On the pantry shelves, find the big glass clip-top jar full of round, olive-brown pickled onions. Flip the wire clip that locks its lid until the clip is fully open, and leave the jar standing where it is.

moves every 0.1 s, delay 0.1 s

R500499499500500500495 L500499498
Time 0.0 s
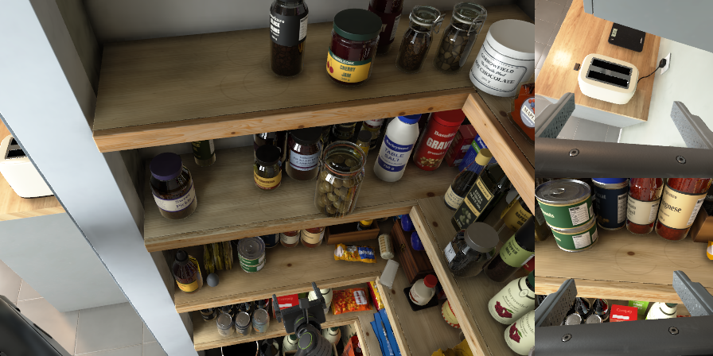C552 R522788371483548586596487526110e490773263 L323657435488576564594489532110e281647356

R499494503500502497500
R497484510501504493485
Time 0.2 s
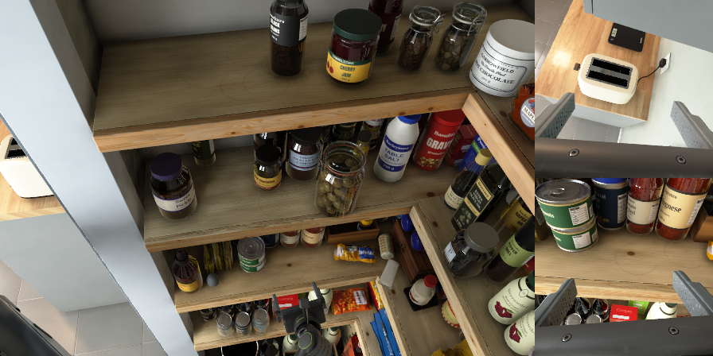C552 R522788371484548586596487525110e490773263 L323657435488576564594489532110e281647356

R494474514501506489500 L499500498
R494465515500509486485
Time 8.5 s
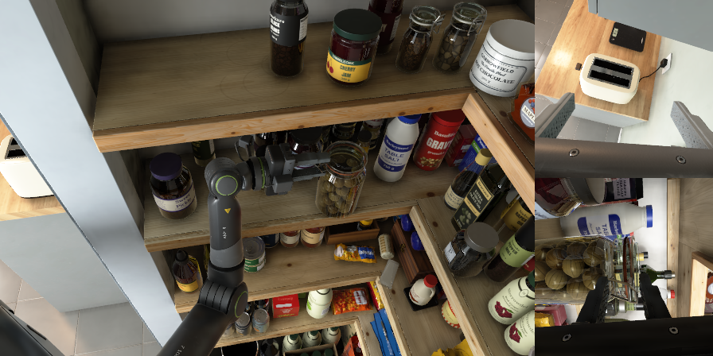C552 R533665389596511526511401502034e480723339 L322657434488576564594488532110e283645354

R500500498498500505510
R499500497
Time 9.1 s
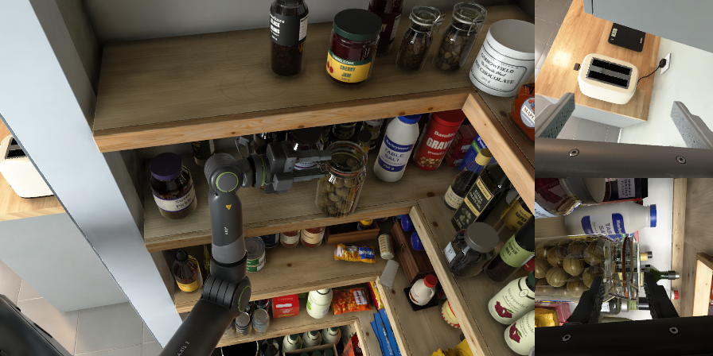C552 R533664389595516526515401504044e479720340 L323657436488576564594489532110e282647355

R500500497
R493498496500499503500 L500500498
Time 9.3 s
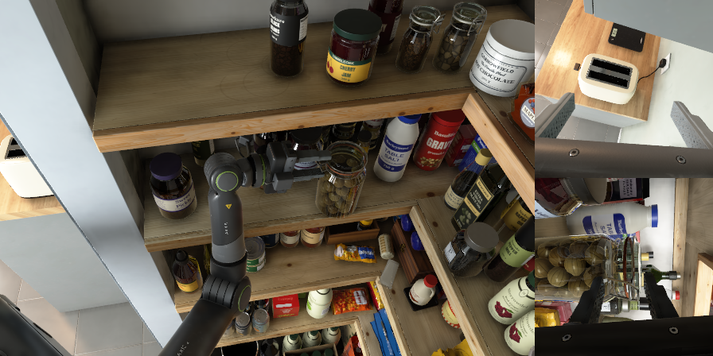C552 R533665389595516525516401505044e479720340 L323657436488576564594489532110e282647355

R486498494499497504500
R482503493499496504500
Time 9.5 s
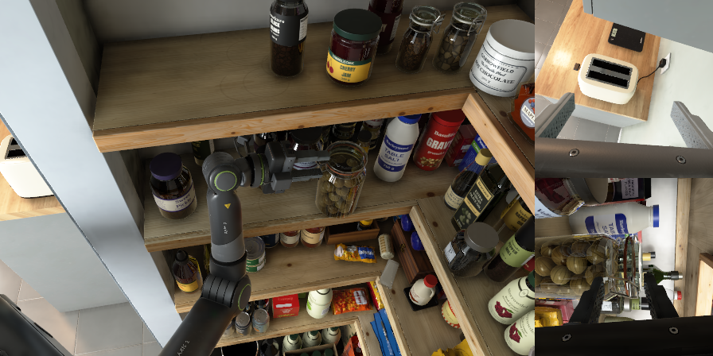C552 R531664388595519527518402505044e479719340 L323657436488576564594489532110e281647355

R483510493499495504500
R488517494499495504500
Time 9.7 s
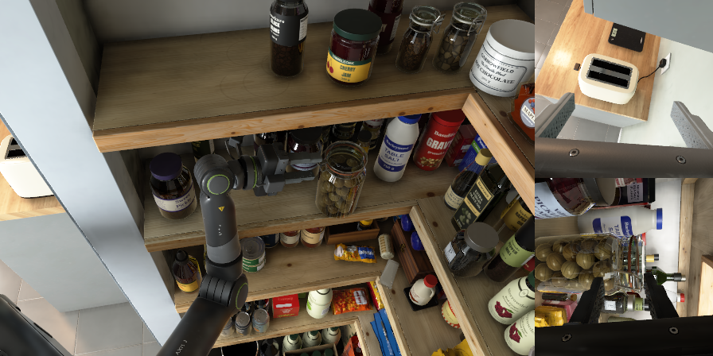C552 R527665387593522530521402507044e478719341 L323657436488576564594489532110e281647356

R493522495499495504500
R498524497
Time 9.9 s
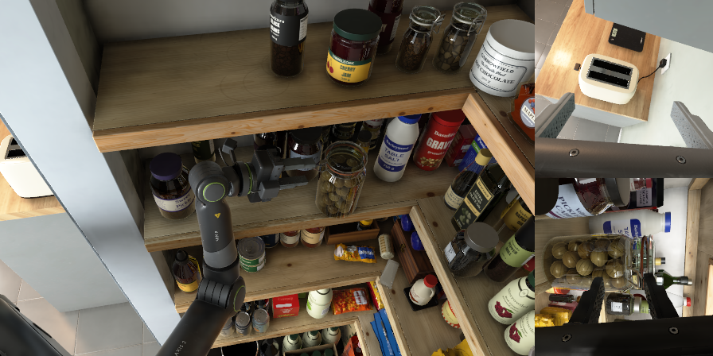C552 R524669386591525533523403508044e476722340 L323657436488576564594489532110e281647355

R501523498
R503517499500500500500
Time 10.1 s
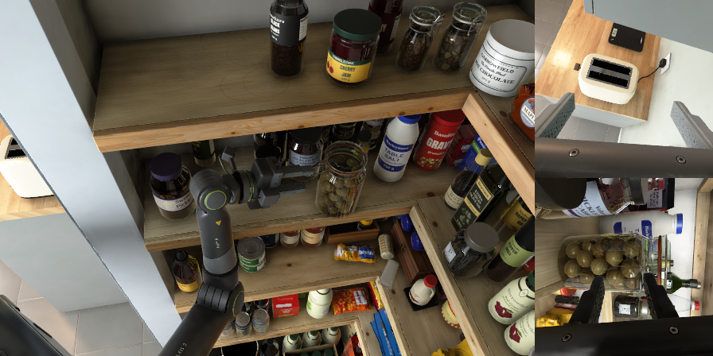C552 R524675386590526535524403509044e475726339 L323657435488576564594489532110e281647355

R504511499
R504506499
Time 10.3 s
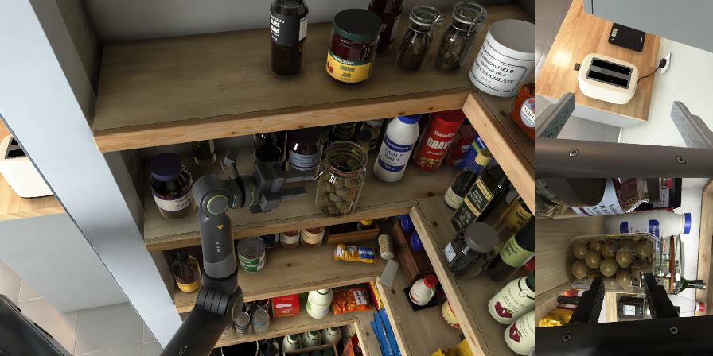C552 R525678386590526535524403509044e474730338 L323657436488576564594489532110e281647355

R504503499
hold
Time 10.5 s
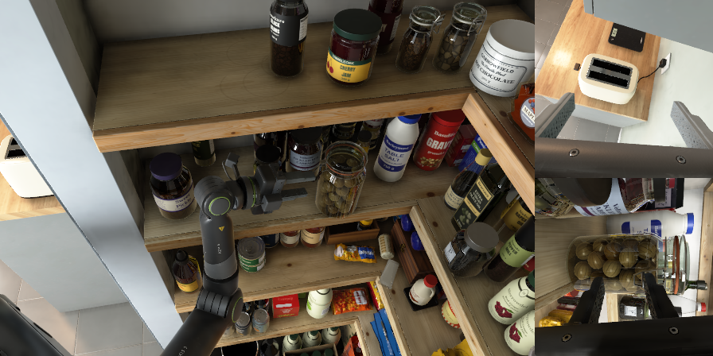C552 R525679387590526535524403509044e475731338 L323657436488576564594489532110e281647356

hold
hold
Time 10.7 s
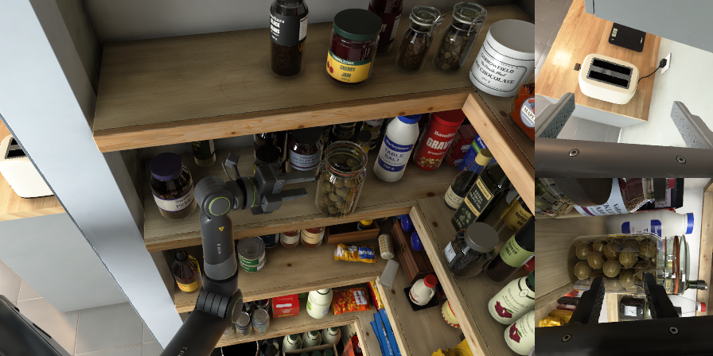C552 R525679387590526535524403509044e475732338 L322657435488576564594489532110e281647355

R494497495500500501533
R484493489500500501540
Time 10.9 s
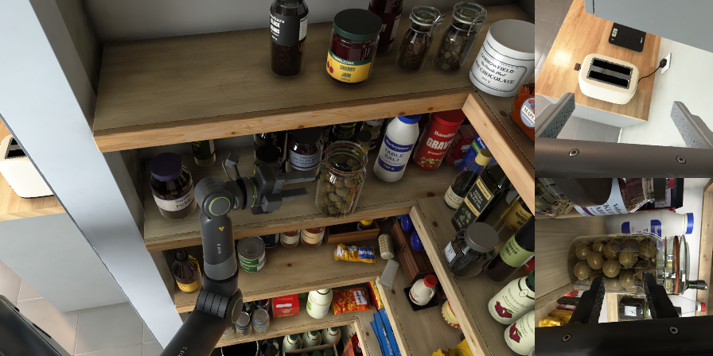C552 R525679386590526535524403509044e475732337 L323657435488576564594489532110e282647355

R475487480500500500540
R471485474500500500540
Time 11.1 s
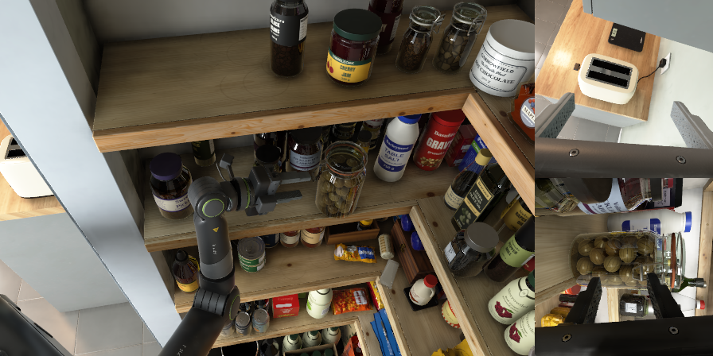C552 R521678384590526535525404509058e473731339 L323657436487576564594489532110e282647355

R475487474500500500540
R483491478500500500530
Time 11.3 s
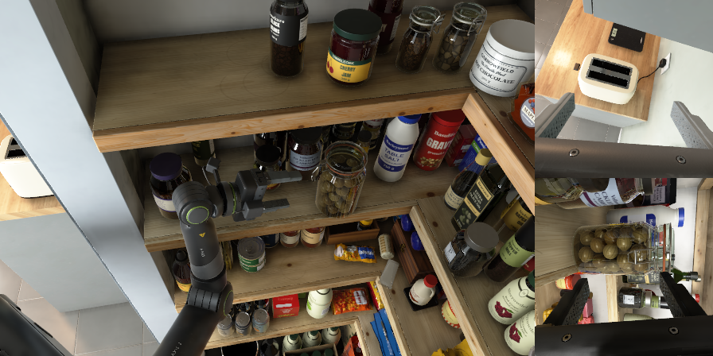C552 R514674378590526535524403509085e469730340 L323657436488576564594489532110e281647356

R493495487
hold
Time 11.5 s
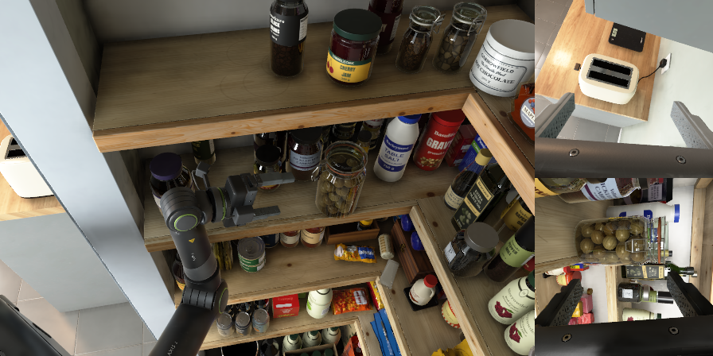C552 R511673374590526535524403509104e466730341 L322657435488576564594489532110e281647356

hold
R500500498
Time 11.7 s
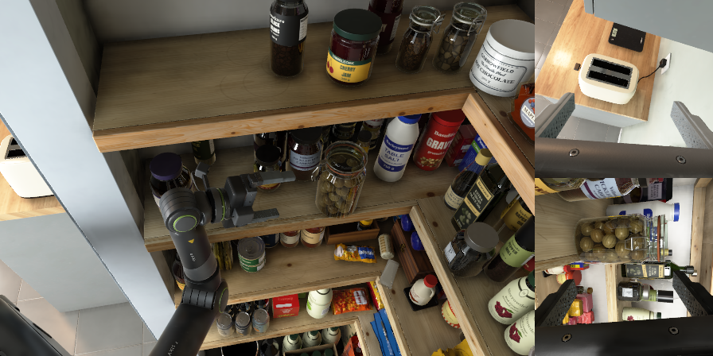C552 R511672374590526535524403510110e466729342 L323657435488576564594489532110e282647355

hold
hold
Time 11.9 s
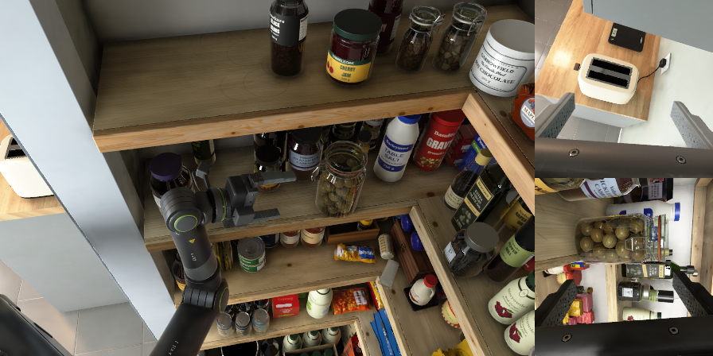C552 R511673374590526535524404510110e466729342 L323657436487576564594489532110e281647355

hold
hold
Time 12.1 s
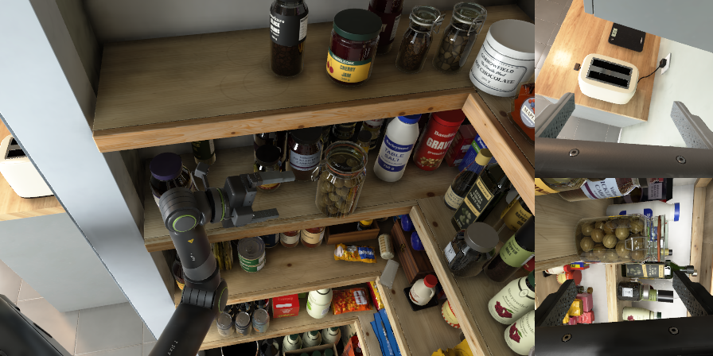C552 R511673374590526535524403510110e466729342 L323657436488576564594489532110e281647356

hold
hold
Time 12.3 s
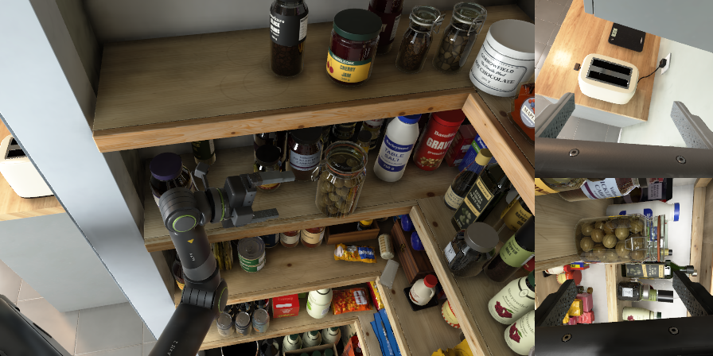C552 R511673374590526535524403510110e466729342 L323657436488576564594489532110e281647355

hold
hold
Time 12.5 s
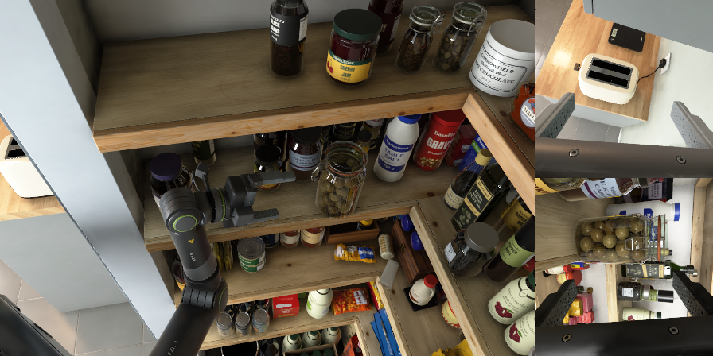C552 R511673374590526535524404510110e466729342 L323657436488576564594489532110e281647355

hold
hold
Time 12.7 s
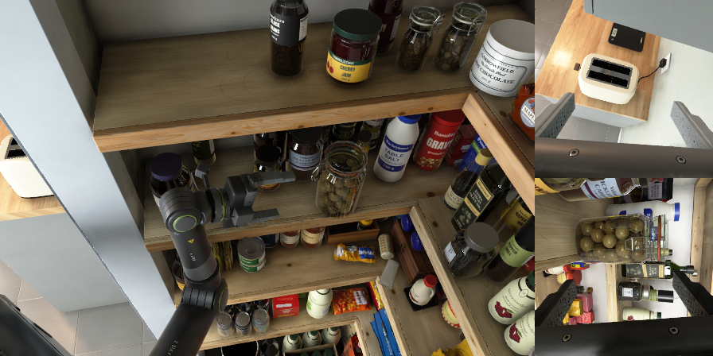C552 R511673374590526535524404510110e466729342 L323657436488576564594489532110e281647355

hold
hold
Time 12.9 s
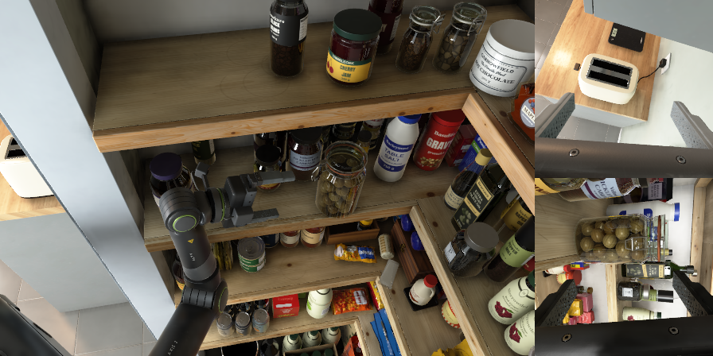C552 R511673374590526535524404510110e466729342 L323657436488576564594489532110e281647355

hold
hold
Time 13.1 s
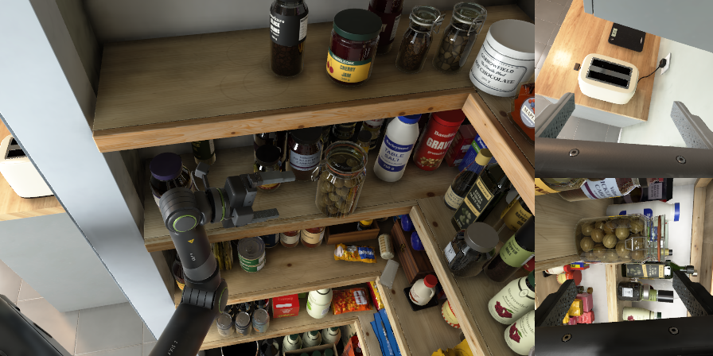C552 R511673374590526535524404510110e466729342 L323657436488576564594489532110e281647355

done
